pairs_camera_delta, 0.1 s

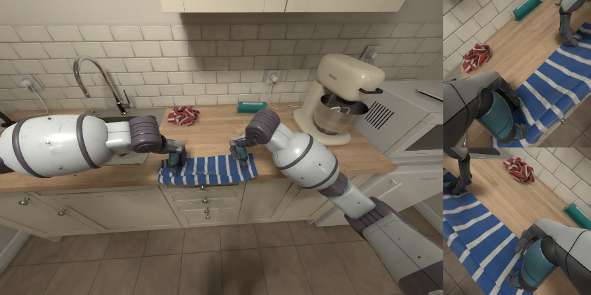R 80 63 663, 6 82 57, -33 -52 79, 44, tips 21 26 153, 31 91 154, 7 90 155. L -186 84 642, -3 82 57, -15 56 -81, 44, tips 22 -26 153, 30 -91 155, 6 -90 154. Base. Head -5 45. Camera 1450, 0 -71 -71

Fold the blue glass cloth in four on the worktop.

R: position x=+2 y=+17 z=-15 rotation rx=-0.5 ry=+0.1 rz=-0.1 grip=-1 thumb thumb_x=+1 thumb_y=+0 thumb_z=+0 index index_x=-1 index_y=-1 index_z=+1 middle middle_x=-1 middle_y=+0 middle_z=+0 | L: position x=+1 y=+16 z=-14 rotation rx=-0.6 ry=-0.1 rz=+0.2 grip=-1 thumb thumb_x=+0 thumb_y=+0 thumb_z=+0 index index_x=+0 index_y=+0 index_z=+0 middle middle_x=+0 middle_y=+0 middle_z=+0 | base forward=+0 left=+0 turn_left=+0.0
